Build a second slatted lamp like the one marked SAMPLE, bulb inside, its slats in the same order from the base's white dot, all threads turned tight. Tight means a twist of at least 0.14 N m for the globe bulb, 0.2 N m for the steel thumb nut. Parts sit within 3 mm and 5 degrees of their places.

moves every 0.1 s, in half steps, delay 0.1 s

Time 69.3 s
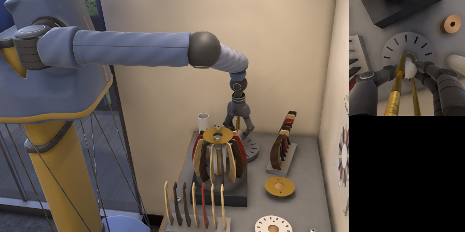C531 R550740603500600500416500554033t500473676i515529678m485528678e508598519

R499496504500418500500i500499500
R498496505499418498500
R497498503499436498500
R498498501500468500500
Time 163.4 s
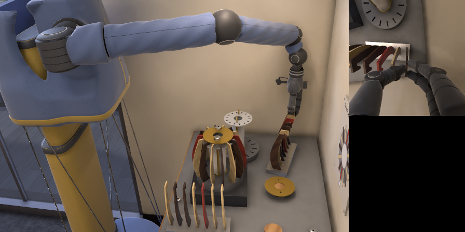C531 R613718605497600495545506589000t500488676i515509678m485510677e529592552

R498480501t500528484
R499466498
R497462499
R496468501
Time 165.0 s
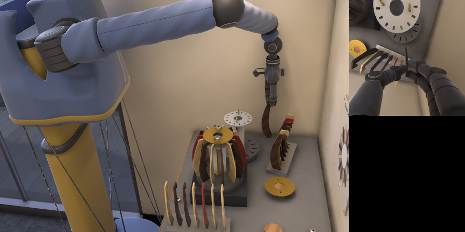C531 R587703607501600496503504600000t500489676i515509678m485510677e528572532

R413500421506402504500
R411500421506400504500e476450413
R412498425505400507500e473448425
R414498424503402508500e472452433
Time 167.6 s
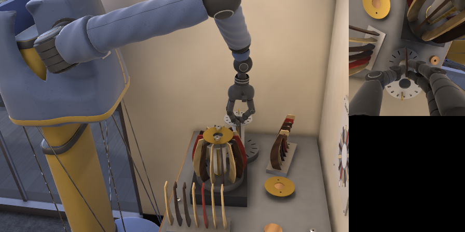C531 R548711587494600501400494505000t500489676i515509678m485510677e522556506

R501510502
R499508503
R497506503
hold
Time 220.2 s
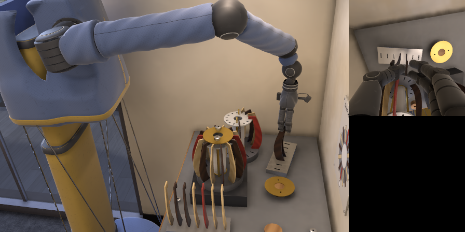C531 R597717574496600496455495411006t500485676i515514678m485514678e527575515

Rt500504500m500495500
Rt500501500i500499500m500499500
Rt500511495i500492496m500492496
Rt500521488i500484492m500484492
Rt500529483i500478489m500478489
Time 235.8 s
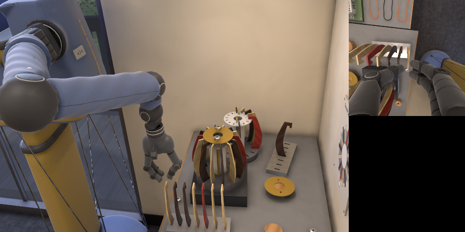C531 R467706496505600501402505519012t500482676i515516678m485516678e413578411

hold
hold
R496496501
hold
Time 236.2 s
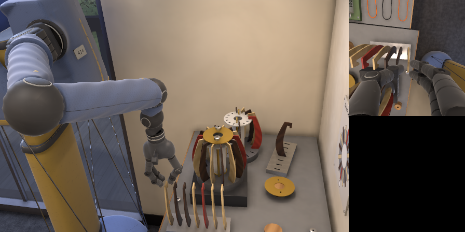C531 R467710496505600500402505519012t500482676i515516678m485516678e414580411

R498510505e492518494
R494524508e488540491
R492530507500502500500e492544494
R495528504e494528496
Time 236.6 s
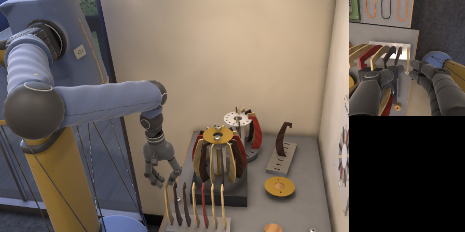C531 R467713497505600500402505519012t500482676i515516678m485516678e414584411

R497516503
hold
hold
R499496503
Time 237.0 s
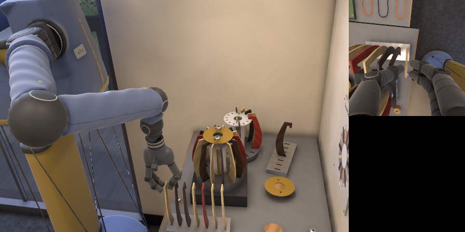C531 R466717497505600500402505520012t500482676i515516678m485516678e415587411

hold
hold
Rt500501500i500498500m500497500
Rt500504500i500496500m500495500
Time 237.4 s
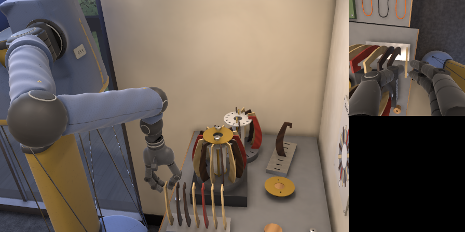C531 R466717497506600500402505520012t500482676i515516678m485516678e415587411

Ri500496500m500495500
Rt500504501i500495500m500495500
Rt500504500i500495500m500495500
Rt500499500i500495500m500498500
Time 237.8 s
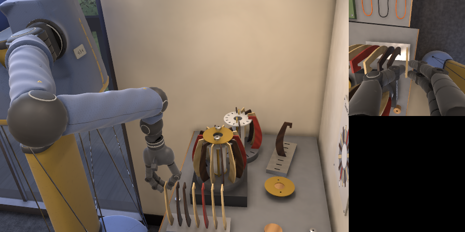C531 R466717497506600500402505520004t500485676i515512678m485512678e415587411

Rt500503499i500498499m500497499
Rt500515493i500491495m500489495
Rt500526487i500483492m500481491
Rt500530483i500479489m500477488
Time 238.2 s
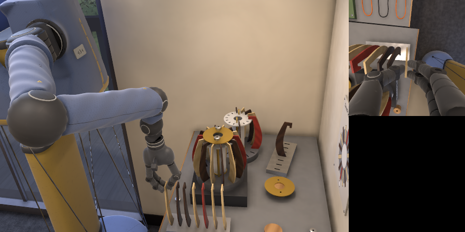C531 R466717497506600500402505520001t500486677i515510678m485510678e415587411

Rt500528484
R501484502i500479489
R503470501
R500464500
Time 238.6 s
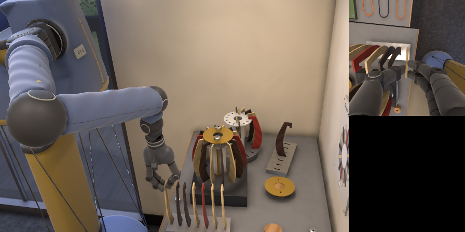C531 R467715497506600500402506520000t500488676i515509677m485509678e414587411

R496466501
R497476503
hold
hold
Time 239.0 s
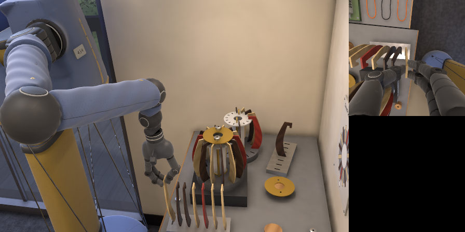C531 R466710496506600500402506520000t500488676i515509677m485509678e412584410

R499472503
R499442503e476474493
R499408503e470458494
R497386503e469452496
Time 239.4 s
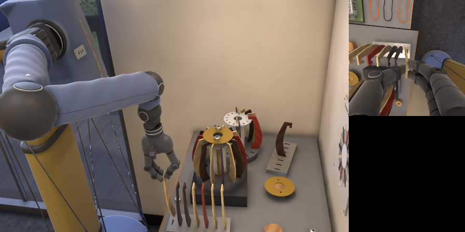C531 R467702496506600500402506520000t500488676i515509677m485509678e411581410

R497368503e465446497
R499366503e463448496
R501362502e463446498
R499366504e471448502
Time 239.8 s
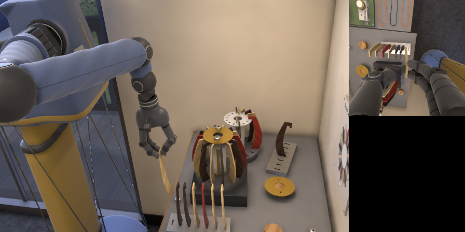C531 R466675496507600500402506520000t500488676i515509677m485509678e404570409

R506376511e486446509
R514384521499502503500e500432517
R532396542499504504500e530418532
R554412568499506504500e568418548
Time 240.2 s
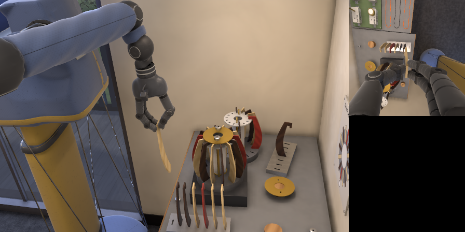C531 R469649498506600500402506521000t500488676i515509677m485509678e401556412

R572440589502508506500e597430564
R583470602502510506500e611448569
R586488605501510504500e615462574
R583496604503510503500e609474576
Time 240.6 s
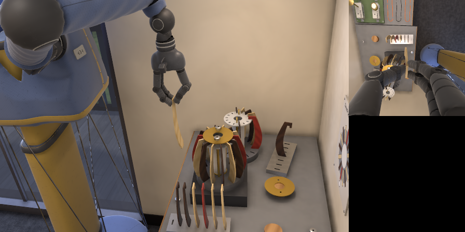C531 R485639517502600500404502527000t500488676i515509677m485509678e422539426

R581496603503510501500e601480577
R581496603503510501500e598488580
R582496605503510501500e594494581
R582498605503510501500e583482590
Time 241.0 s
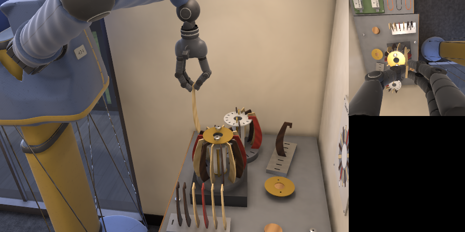C531 R503638539499600501406499534000t500488676i515509677m485509678e446533445

R583498604503510501500e571468598
R583498602503510501500e566478597
R583502602504508501500e571502594
R583512602504508501500e572518591
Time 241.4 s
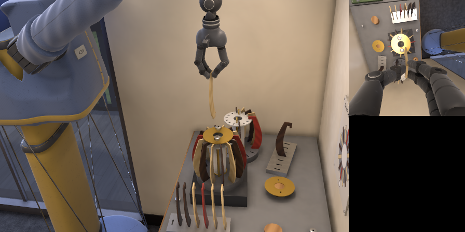C531 R521639561496600502409496541000t500488676i515509677m485509678e463527468

R578538594503510501500e568522591
R564570579502508499500e564538579
R544598559501506497500e557560552
R524620532e549576525
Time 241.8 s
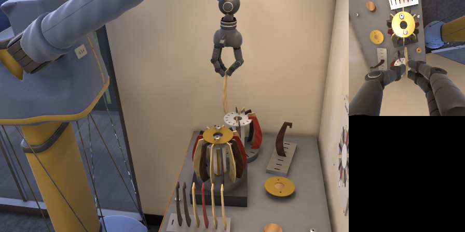C531 R536650580494600504411493546000t500488676i515509677m485509678e478531489

R510626516e541582509
R503618509503500497500e535582503
R501606510e529572505
R503588509
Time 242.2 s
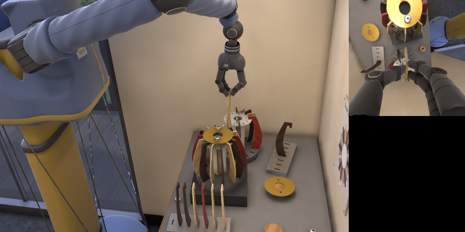C531 R539675584494600505412493547000t500489676i515509677m485509678e488546494

R504576511
R503572514
R503570514
R505568513e518546521
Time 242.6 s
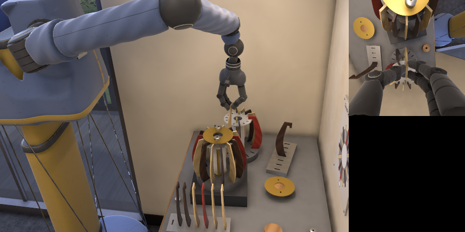C531 R540692586495600505412493547000t500489676i515509677m485509678e493558497

R505564513e517542524
R502554512e514542516
R501544508t500526486i500478489m500476488
R499536504
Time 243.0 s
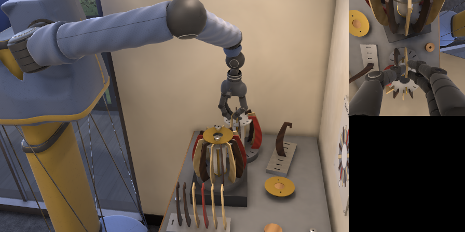C531 R541706588495600505412493547000t500488676i515509677m485509678e496567501

R499526503
R499510503
hold
hold
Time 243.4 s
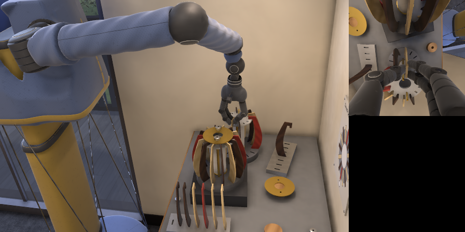C531 R541711588495600505412494547000t500488676i515509677m485509678e497571501

hold
R496498501
R496500499
R496504499
R496506501
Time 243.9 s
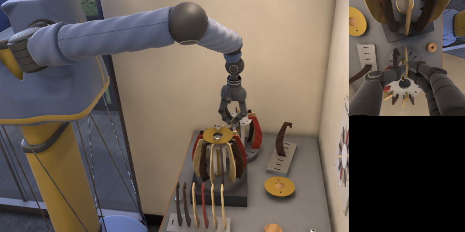C531 R541711588496600505412494547000t500488676i515509677m485509678e497571501

R497508503
R497506503
R499504503
R499502503
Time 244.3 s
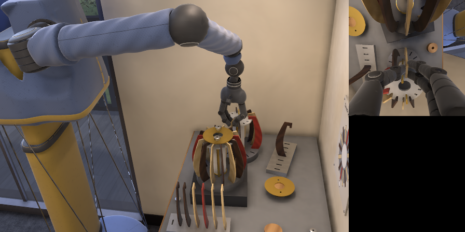C531 R541713588496600505412494547000t500488676i515509677m485509678e497573501

R499502503
hold
R497498503
hold
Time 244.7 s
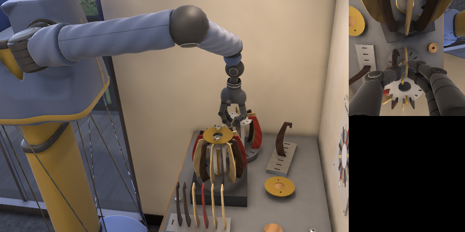C531 R541714588496600505412494547000t500488676i515509677m485509678e498573501

hold
R499498503t500524487i500480490m500478489
Rt500511495i500491496m500490496
Rt500499500i500501500m500501500
Rt500498500i500502500m500502500
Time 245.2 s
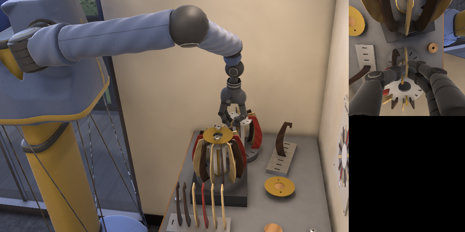C531 R541714588496600505412494547000t500488676i515510677m485510678e498573501

Rt500497500i500502500m500503500
Rt500497500i500503500m500503500
Rt500497500
Rt500497500
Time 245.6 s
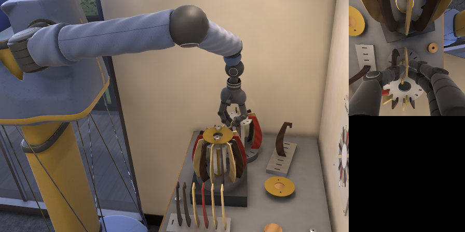C531 R541714588496600505412494547005t500485675i515513678m485513678e498573501

hold
hold
R499494503t500498501
R499488503
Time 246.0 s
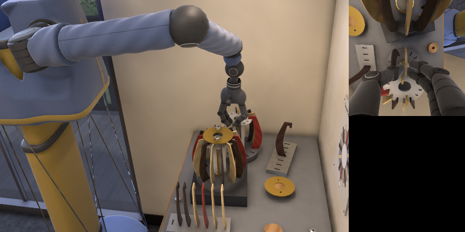C531 R541714588496600505412494547008t500483675i515514678m485514678e498573501

R499480503t500499500
R497468503t500501500i500501500m500502500
R496452501t500501500
R496426501t500500501i500502500e490454495
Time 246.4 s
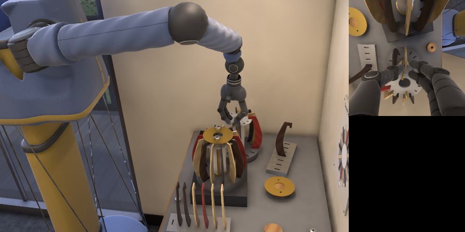C531 R541709588496600505412494547010t500483676i515515678m485515678e497571501

R495400498e483434493
R482392479498498501500
R462402454498496501500
R446430426497492499500
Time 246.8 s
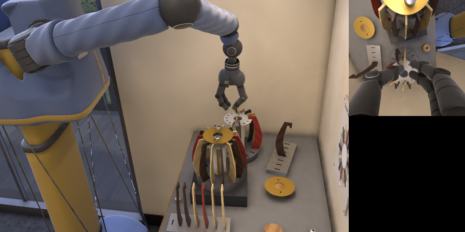C531 R538689585496600504411495546011t500482677i515516678m485516678e493558497

R433460407497490499500e448466408
R428484398497490499500e445478405
R426496399497492499500e441486404
R424500399497492499500e437494406
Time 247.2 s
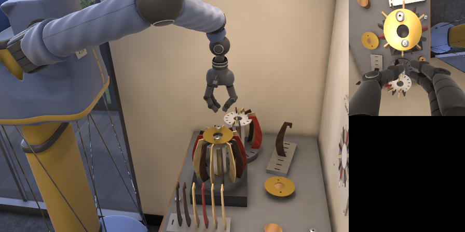C531 R525681564499600503408497540012t500482677i515516678m485516678e481548477

R424500399497490499500e433496405
R424498399497490499500e426498405
R424500399497490499500e421502407
R424500398497490499500e412504408
